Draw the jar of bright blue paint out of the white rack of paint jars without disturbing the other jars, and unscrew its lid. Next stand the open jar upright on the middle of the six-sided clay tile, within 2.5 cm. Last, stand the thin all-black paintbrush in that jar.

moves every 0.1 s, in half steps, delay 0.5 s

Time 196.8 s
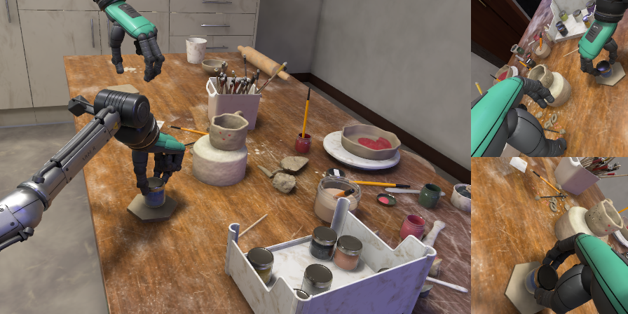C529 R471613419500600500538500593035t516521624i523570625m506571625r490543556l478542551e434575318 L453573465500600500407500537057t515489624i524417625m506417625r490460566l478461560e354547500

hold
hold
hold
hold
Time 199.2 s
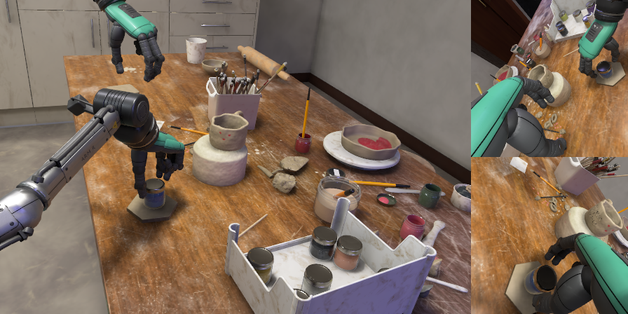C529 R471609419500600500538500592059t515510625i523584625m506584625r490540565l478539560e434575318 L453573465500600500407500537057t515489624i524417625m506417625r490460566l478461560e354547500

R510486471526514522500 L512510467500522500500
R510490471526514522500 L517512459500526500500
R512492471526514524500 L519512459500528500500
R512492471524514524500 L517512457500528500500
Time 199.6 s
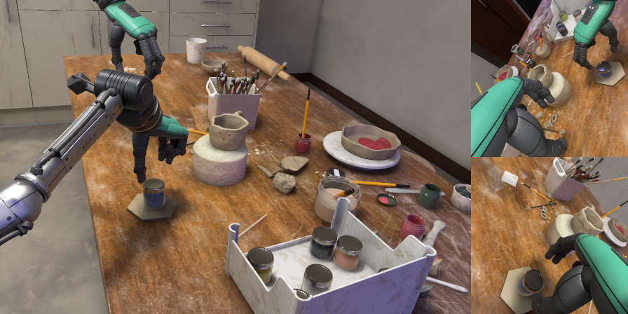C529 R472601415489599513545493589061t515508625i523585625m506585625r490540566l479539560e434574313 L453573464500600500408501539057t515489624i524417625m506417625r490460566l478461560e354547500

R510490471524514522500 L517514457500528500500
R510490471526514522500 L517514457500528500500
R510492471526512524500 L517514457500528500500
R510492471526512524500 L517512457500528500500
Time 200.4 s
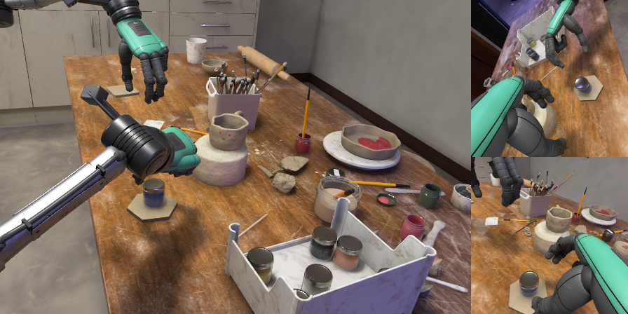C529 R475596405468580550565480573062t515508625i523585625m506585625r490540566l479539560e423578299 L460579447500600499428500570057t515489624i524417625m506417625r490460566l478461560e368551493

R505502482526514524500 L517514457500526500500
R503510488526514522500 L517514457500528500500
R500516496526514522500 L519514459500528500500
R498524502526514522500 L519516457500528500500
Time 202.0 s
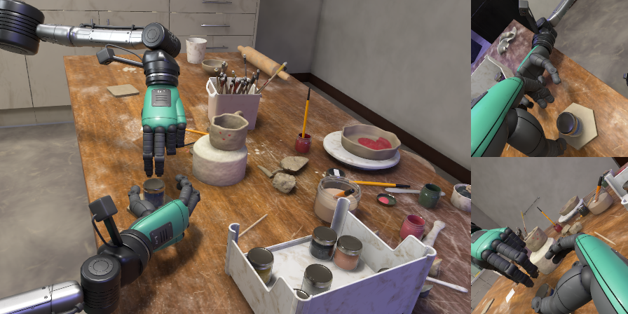C529 R476604402469506595595492531062t515508625i523585625m506585625r490540566l479539560e395595309 L471603420500600500483500599057t515489624i524417625m506417625r490460566l478461560e392557469

hold
Ri500501500
Rt500497500i500505501m500502500r500499502
Rt500490500i499512501m499508501r500497515l501497507
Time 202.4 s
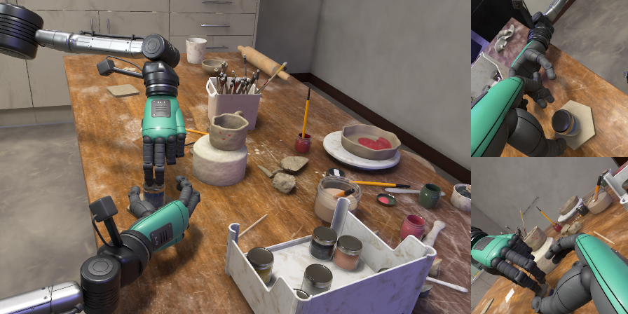C529 R476604402469506595595492531062t515508625i523585625m506585625r490540566l479539560e395595308 L471605420500600500483500599057t515489624i524417625m506417625r490460566l478461560e391559469

Rt500484499i498513500m498515501r498515543l500503530
Rt500483498i498511499m498517500r496551552l496531547
Ri499509498m499512499r497565535l494565532
Rr500543511l494555511
Rr501519499l496530496
Rr500509499l499511495
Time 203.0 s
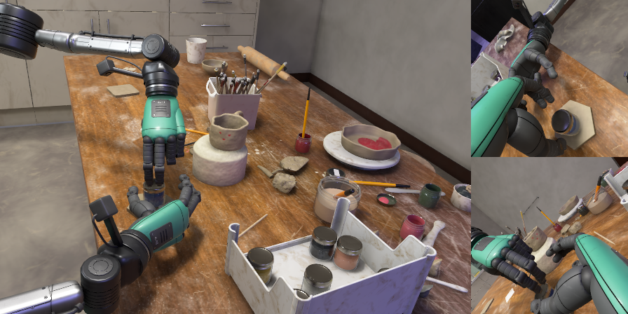C529 R476604402469506595595492531087t515496624i522598626m505597626r489544600l478537582e395595308 L471605420500600500483500599057t515489624i524417625m506417625r490460566l478461560e391559469

Rr500507499l499506497
hold
hold
hold
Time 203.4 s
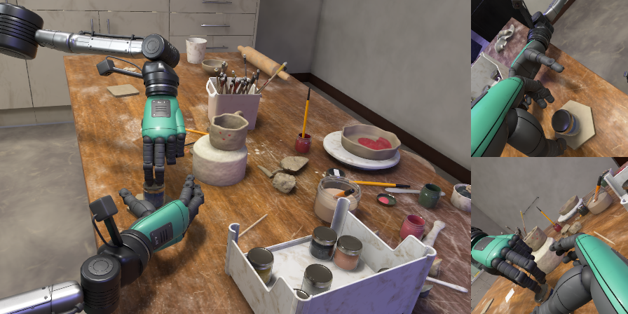C529 R476604402469506595595492531096t515488623i522605624m504606625r488601622l473600605e395595308 L471605420500600500483500599057t515489624i524417625m506417625r490460566l478461560e391559469

hold
hold
hold
hold
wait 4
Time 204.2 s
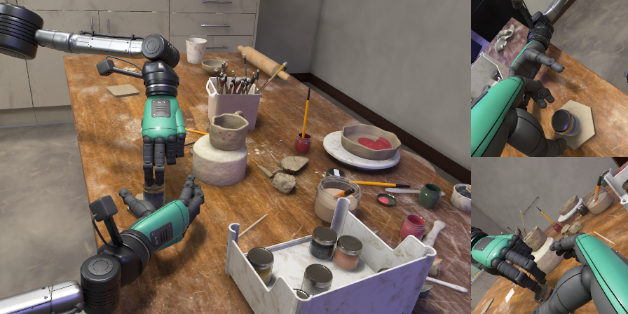C529 R476604402469506595595492531096t515488623i522605624m504606625r488607622l472603603e395595308 L471605420500600500483500599057t515489624i524417625m506417625r490460566l478461560e391559469

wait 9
L498512498t500496500i500501500m500501500
L498524496t501492500i500504500m500503500r500500498l501500499
L498530496t500497500i500501500m500501500r500501500l501500500
L498526498t500502500i500501500r500500501
L498522498r500500501l500500501
L500516498
L500508500
L500502500
hold
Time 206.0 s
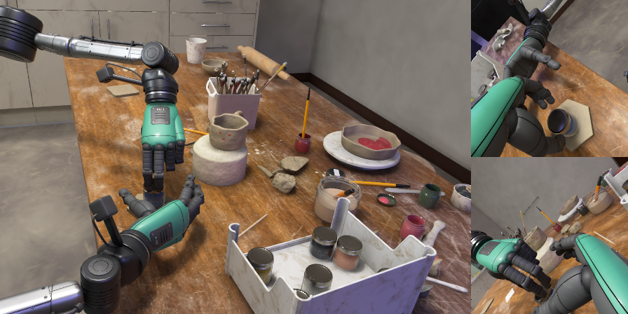C529 R476604402469506595595492531096t515488623i522605624m504606625r488607622l472603603e395595308 L471610419500600500483500599050t515484624i524419625m506419625r490460566l479461559e391561468

Lt500497500i500503500m500503500
Lt500495500i500505500m500505500
Lt500495500i500505500m500505500
Lt500496500i500505500m500505500
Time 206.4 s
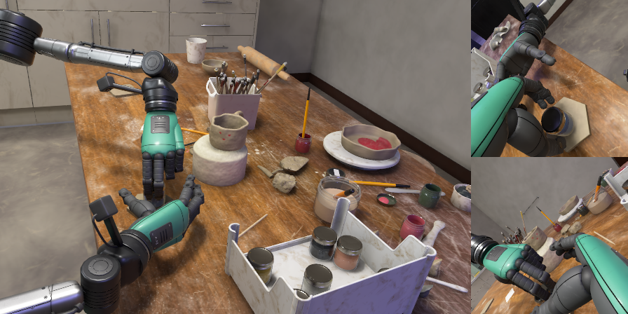C529 R476604402469506595595492531096t515488623i522605624m504606625r488607622l472603603e395595308 L471613419500600500483500599054t515487624i524419625m506419625r490460566l479461560e391561467

Lt500496500i500505500m501505500
Lt500496500i500505500m501505500
Lt500496500i500505500m500505500
Lt500498500i500501500m500501500
Lt500492499i500503499m500503499r500500498l500500498
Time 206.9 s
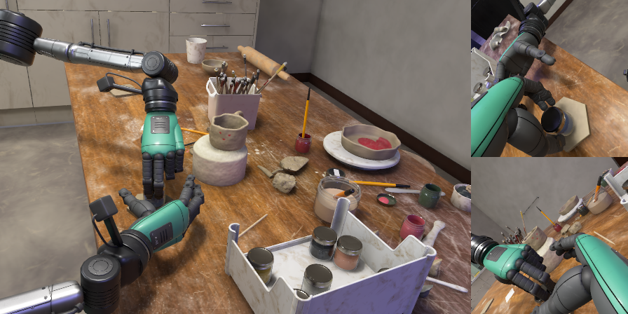C529 R476604402469506595595492531096t515488623i522605624m504606625r488607622l472603603e395595308 L471613419500600500483500599044t515483624i524424625m506424625r490460566l479461560e391561467

Lt501486498i499505499m500505498r500500497
Lt501485497i499506499m500506498r500500497l501500497
Lt501485497i499508499m500508498r500500497
Lr500500497l501499497
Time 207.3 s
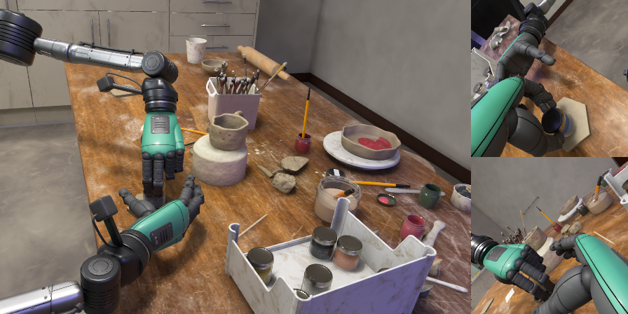C529 R476604402469506595595492531096t515488623i522605624m504606625r488607622l472603603e395595308 L471613419500600500483500599037t515480624i524428625m507428626r490460565l479461559e391561467

Lr500500497
Li499508498r500500497l500500498
Lr500500497l500500498
hold
Lt501484496i499508498m499509497r500499498l500499498
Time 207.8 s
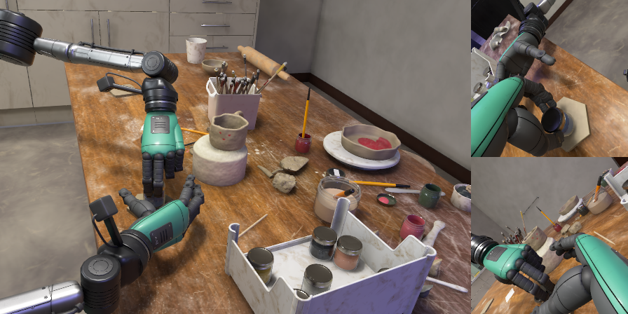C529 R476604402469506595595492531096t515488623i522605624m504606625r488607622l472603603e395595308 L471613419500600500483500599036t515479624i524429626m507428625r490460562l479461556e391561467

L498488500t502476494i498512497m499512496
L498474500t502474493i498513497m499513496
L500458500t502473493i498514497r499499499l500499499
L500448500
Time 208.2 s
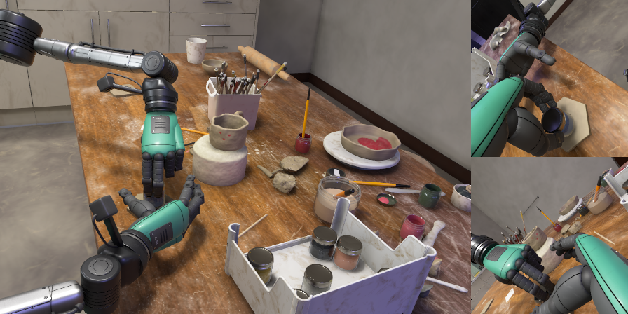C529 R476604402469506595595492531096t515488623i522605624m504606625r488607622l472603603e395595308 L471613419500600500483500599036t515479624i524429625m507429625r490460558l479460553e391561467

L500444500
L500446498r500498499
L498456498
L500466500
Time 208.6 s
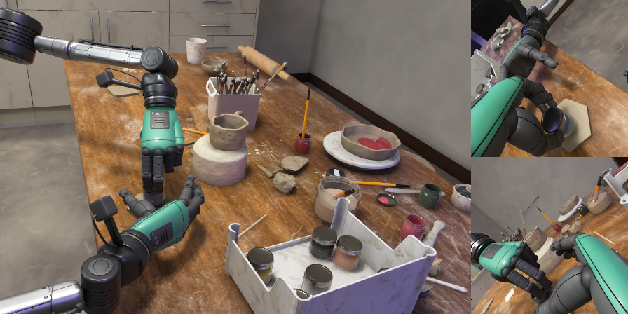C529 R476604402469506595595492531096t515488623i522605624m504606625r488607622l472603603e395595308 L471608419500600500483500599035t515479624i524429625m505429625r490459557l478459552e391560468

L500480500
hold
hold
hold
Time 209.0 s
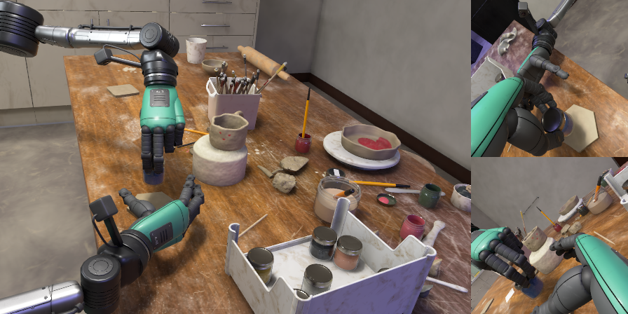C529 R476604402469506595595492531096t515488623i522605624m504606625r488607622l472603603e395595308 L471597419500600500483500598034t515479624i524429626m505429625r490457556l478458551e392557470

R498500504t500503501i499498501m500499500l500499501
R492498525t500511502i499490501m500494500r500494500l500495503
R485496547t500516501i500485501m500488500r500488500l500491504
R477496563502500498500t500514500i500488500m500488500r500489500l500492504
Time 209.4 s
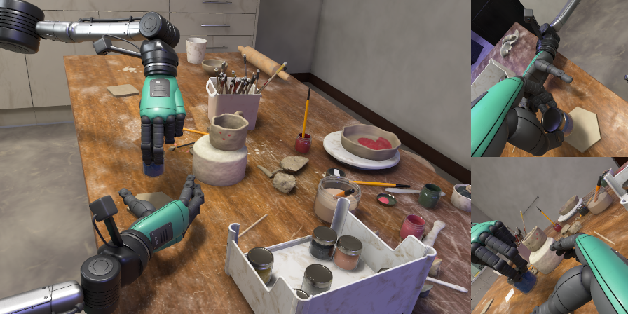C529 R476604402469506595595492531096t515488623i522605624m504606625r488607622l472603603e395595308 L471595419500600500483500599034t515479624i524429626m505429625r490457556l478458551e392556470

R475500570t500510500i500491500m500488500r500489500l500493503
R475502572t500504500i500496500m500495500r500490500l500493502
R477502568t500505500i500496500m500495500r500495500l500497501
R480502559i500496500m500495500r500495500l500496500
R484500549e505504520
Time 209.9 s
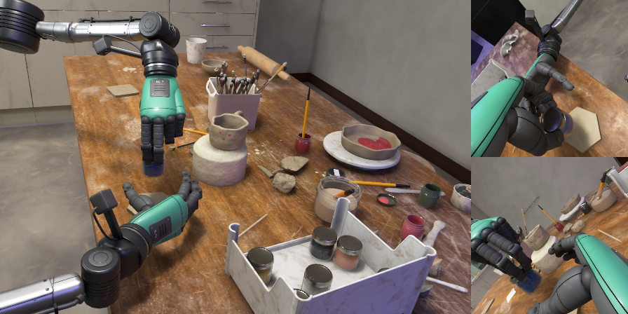C529 R474604409469506595595492531078t515501625i521592626m504597625r488597622l472596607e395596312 L471595419500600500483500599034t515479624i524429626m505429625r490457556l478458551e392556470

R487502537t500503500i500499500m499500500r500497500e507502513 Le502494506
R490502531t501509500i500497500m500499500e510500507
R492500523t500499500i500500499m500498500e510496503
R493502518t500497500m500498500e510496501
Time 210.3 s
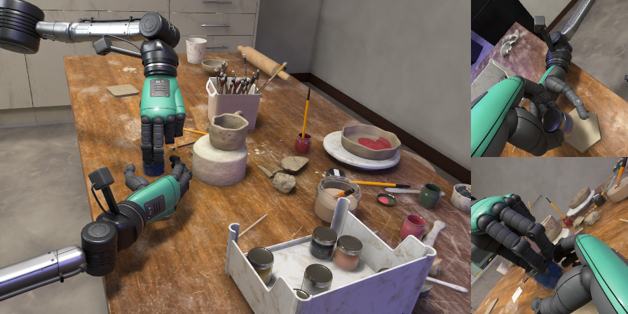C529 R469604424469505595595491531063t515509624i521586626m504588625r488587622l472589609e395598320 L471595419500600500483500599034t515479624i524429626m505429625r490457556l478458551e392556470

Ri500501500
hold
R498498504
Lt500473492m501511496
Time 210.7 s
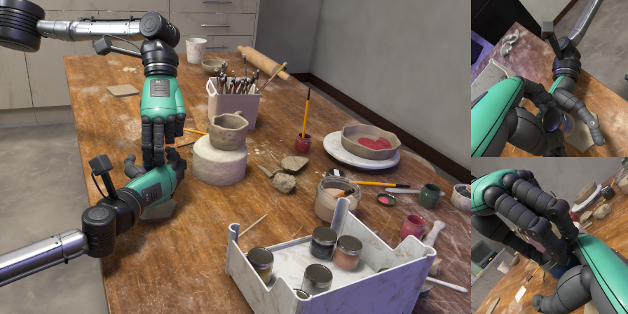C529 R467605432469506595595491531053t515515624i521582625m504584625r488584622l472586609e397598322 L471595419500600500483500599034t515479624i524429626m505430625r490457556l478458551e392555471

Rt500503500i500497500m500497500r500497500l500496500
Rt500505500i500498500m500499500r500496500
R496498502t501518498i500491499m500495499
Rt500502500i500498500m500499500
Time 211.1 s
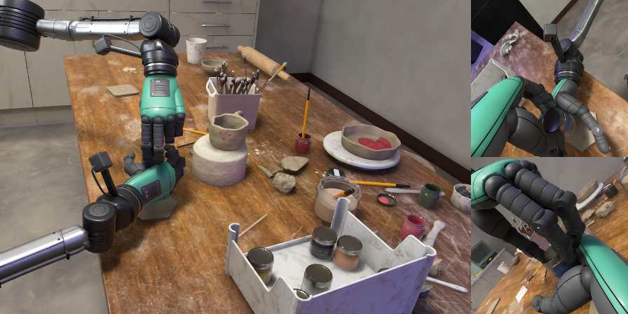C529 R466605433470506595595491531058t515510624i521583625m504584625r488584622l472586609e398598322 L471595419500600500483500598034t516479625i524430625m505430625r490457556l478458551e392555471

Rt501512498i500492499m500494499
Rt499498501i500498501m500498501r500497500l500496500
Rt500501501i500496501m500496501r500495500l500494500
Rt499500501i500496501m500496501r500495500l500493500
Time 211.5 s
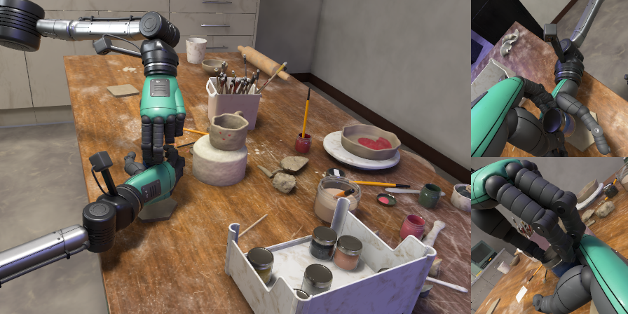C529 R466605433470505595595491531047t515518624i521579625m504581625r488581622l472582609e398598322 L471595419500600500483500598035t515480625i524430625m506430625r490457556l478458551e392555471

Rt500503500i500494500m500495500r500495500l500494500
Rt500504500i500493500m500494500r500495500l500494500
Rt500504500i500493500m500494500r500495500l500494500
Rt500504500i500493500m500494500r500495500l500495500
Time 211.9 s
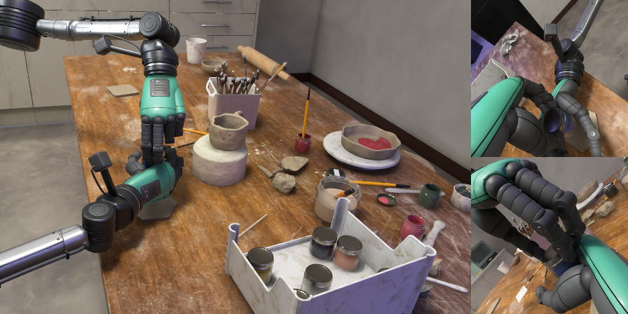C529 R466605433470505595595491531038t515523624i521574625m504577625r488579622l472580609e398598322 L471595419500600500483500598035t515480625i524430625m506430625r490457556l478458551e392555471

Rt500504500i500493500m500494500r500495500l501495500
Rt500504500i500493500m500494500r500495500l501495500
Rt500504500i500493500m500494500r500495500l500495500
Rt500504500i500494500m500494500r500495500l500496500
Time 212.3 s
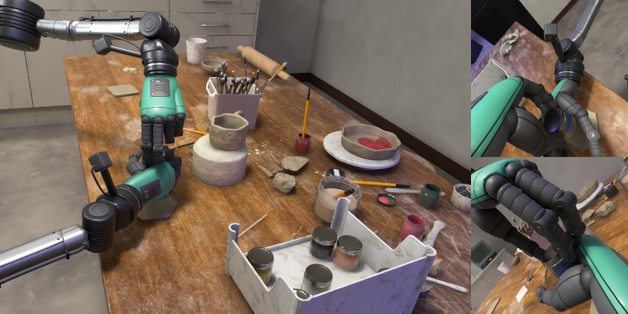C529 R466605433470505595595491531028t515525624i521567626m504571626r488572622l472571609e398598322 L471595419500600500483500598035t515480625i524430625m506430625r490457556l478458551e392555471

Rt500499500i500499499m500494500r500495500l500496500
Rm500494500r500494500l500496500
Rm500494499r500494500l500496500
Rt500501500i500499500r500494500l500495500
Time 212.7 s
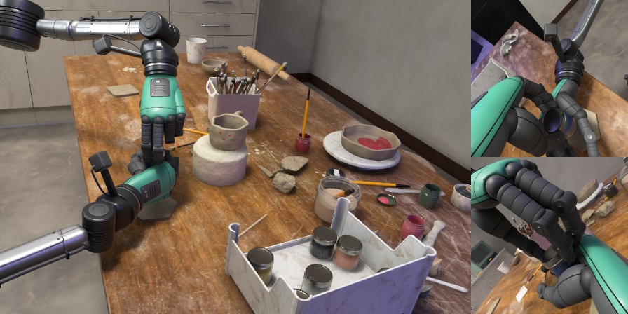C529 R466605433470505595595491531014t515530625i521557626m504562626r488565622l473564609e398598322 L471595419500600500483500598035t515480625i524430625m506430625r490457556l478458551e392555471

Rt501518495i500491497m500497498r500492500l500493500
Rt504534486i499482493m500494496
Rt505540477i498478488m501491494
Rt505529484i498479489
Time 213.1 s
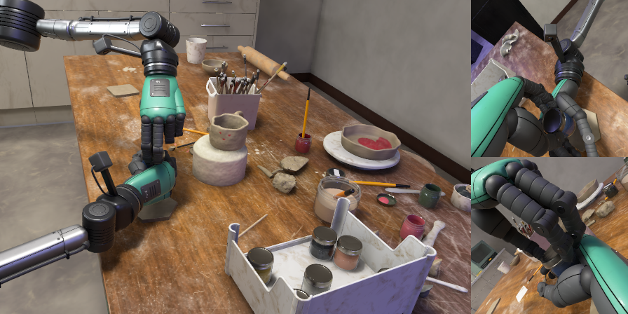C529 R466605433469505595595491531011t515530625i521556625m504555626r488559622l472559609e398598322 L471595419500600500483500598035t515480624i524430625m506430625r490457556l478458551e392555471

Rt505525486i497477487m500493496r500498500l500498500
Rt505523487i497476487m500492497
Rt505524487i497475487r500498500l500498500
Rt506525486m501492497l501498500
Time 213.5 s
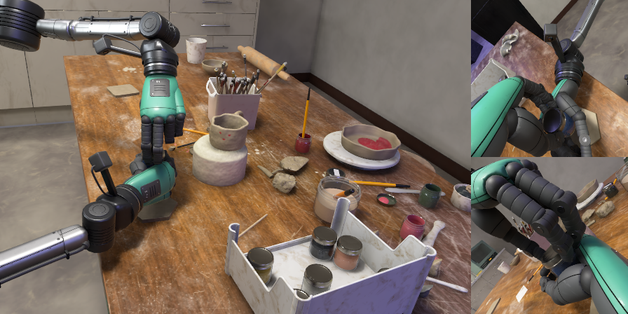C529 R466605433469505595595491531000t515546620i522551624m504549622r488550622l472552609e398598322 L471595419500600500483500598035t515480624i524430625m506430625r490457556l478458551e392555471

Ri497475486
Rt505526486i497474486m500492496
Lt501467489i497515495m500513495
Rt505527485 L500498494t503455481i497522492m499519492
